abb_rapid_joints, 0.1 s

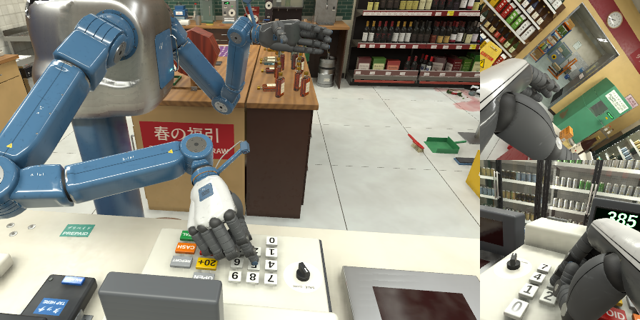R joints -29 58 14 129 -10 -90 118, 537 -685 155, 53 -33 -78, 0 -92 39, 0, tips 30 62 114, 25 68 177, 9 62 106, -14 57 94, -32 55 85. L joints 31 14 -32 138 2 -71 113, 662 -44 487, 48 -88 -6, -88 -48 -2, 136, tips 21 15 175, 30 -148 177, 6 -149 178, -18 -150 173, -40 -147 146. Torso joints 458. Camera 572 -1193 682, -10 86 -50, 99 11 -1
T_ROB_R: MoveAbsJ [-28.6,57.8,14.1,129.0,-10.0,-90.0,117.7], vmax, fine, tool0;
T_ROB_R: g_MoveTo 0.0;
T_ROB_R: Set_thumb [30.0,62.4,114.3];
T_ROB_R: Set_index [24.6,67.5,176.7];
T_ROB_R: Set_middle [8.8,62.0,105.8];
T_ROB_R: Set_ring [-14.0,56.7,93.5];
T_ROB_R: Set_little [-31.6,55.3,84.7];
T_ROB_L: MoveAbsJ [31.2,14.0,-32.2,138.1,2.0,-70.8,112.9], vmax, fine, tool0;
T_ROB_L: g_MoveTo 136.3;
T_ROB_L: Set_thumb [21.3,15.4,175.3];
T_ROB_L: Set_index [29.9,-148.4,177.0];
T_ROB_L: Set_middle [5.6,-149.0,177.9];
T_ROB_L: Set_ring [-17.8,-149.9,172.6];
T_ROB_L: Set_little [-39.9,-147.0,145.9];
Set_torso [458.3];

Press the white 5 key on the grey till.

T_ROB_R: MoveAbsJ [-28.7,57.9,14.7,129.0,-9.1,-90.1,117.2], vmax, fine, tool0;
T_ROB_R: Set_thumb [30.8,62.9,114.3];
T_ROB_R: Set_index [24.7,67.4,176.6];
T_ROB_R: Set_middle [8.8,62.1,105.8];
T_ROB_R: Set_ring [-14.0,56.7,93.4];
T_ROB_R: Set_little [-31.6,55.3,84.6];
T_ROB_L: MoveAbsJ [31.3,13.9,-32.3,138.0,2.0,-70.8,112.9], vmax, fine, tool0;
